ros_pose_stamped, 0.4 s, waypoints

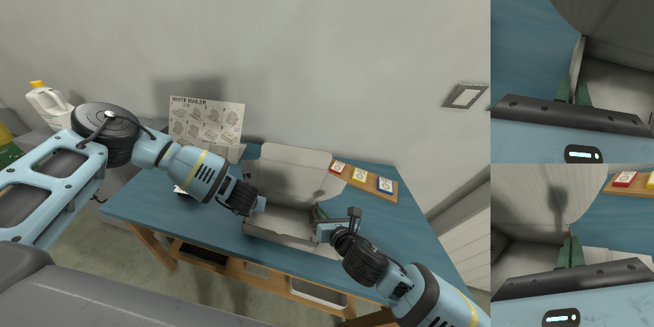R 513 -173 61, 88 23 -42, 26 -97 -1, 2. L 502 69 46, 49 -4 -87, -7 -100 0, 11. Base. Camera 145 17 564, 74 15 -65, 20 -98 0
right_pose: {position: {x: 0.5134, y: -0.1731, z: 0.0611}, orientation: {x: -0.836, y: -0.107, z: -0.533, w: 0.072}}
right_gripper: {position: 0.0021}
left_pose: {position: {x: 0.5018, y: 0.0687, z: 0.0455}, orientation: {x: 0.966, y: -0.036, z: 0.255, w: 0.010}}
left_gripper: {position: 0.0113}
base: {forward: 0.0000, left: 0.0000, turn_left: 0.000}

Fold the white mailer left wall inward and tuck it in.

right_pose: {position: {x: 0.5154, y: -0.1725, z: 0.0460}, orientation: {x: -0.842, y: -0.111, z: -0.523, w: 0.069}}
right_gripper: {position: 0.0000}
left_pose: {position: {x: 0.5045, y: 0.0708, z: 0.0445}, orientation: {x: 0.966, y: -0.033, z: 0.257, w: 0.004}}
left_gripper: {position: 0.0053}
base: {forward: 0.0000, left: 0.0001, turn_left: 0.000}
